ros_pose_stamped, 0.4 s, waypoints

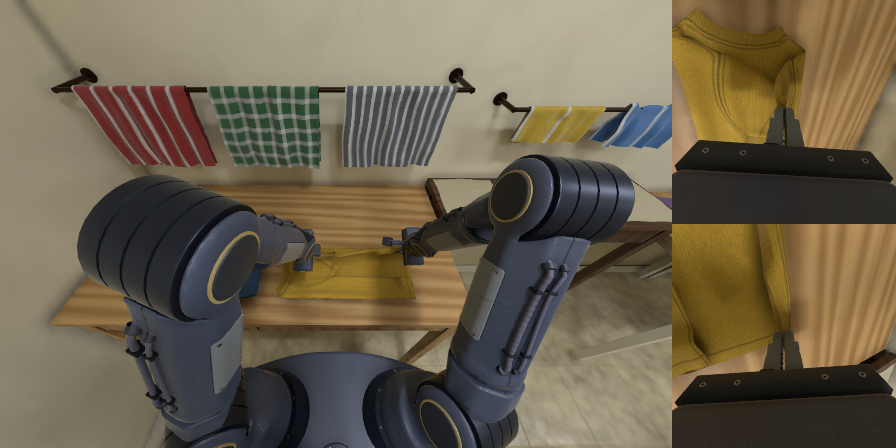R 491 -232 859, 46 0 -89, 89 0 46, 3. L 443 87 909, 46 -1 -89, 89 -1 46, 2. Base. Head 0 49. Camera 50 -1 1502, 66 0 -75, 0 -100 0
right_pose: {position: {x: 0.4907, y: -0.2321, z: 0.8592}, orientation: {x: 0.689, y: 0.685, z: 0.168, w: 0.168}}
right_gripper: {position: 0.0033}
left_pose: {position: {x: 0.4429, y: 0.0865, z: 0.9087}, orientation: {x: 0.690, y: 0.684, z: 0.166, w: 0.169}}
left_gripper: {position: 0.0021}
base: {forward: 0.0000, left: 0.0000, turn_left: 0.000}
head: {pan: 0.000, tilt: 0.851}

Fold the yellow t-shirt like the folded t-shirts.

right_pose: {position: {x: 0.4843, y: -0.2313, z: 0.8545}, orientation: {x: 0.682, y: 0.680, z: 0.187, w: 0.192}}
right_gripper: {position: 0.0012}
left_pose: {position: {x: 0.4164, y: 0.0864, z: 0.8855}, orientation: {x: 0.684, y: 0.678, z: 0.190, w: 0.193}}
left_gripper: {position: 0.0000}
base: {forward: 0.0001, left: -0.0001, turn_left: 0.000}
head: {pan: -0.002, tilt: 0.851}
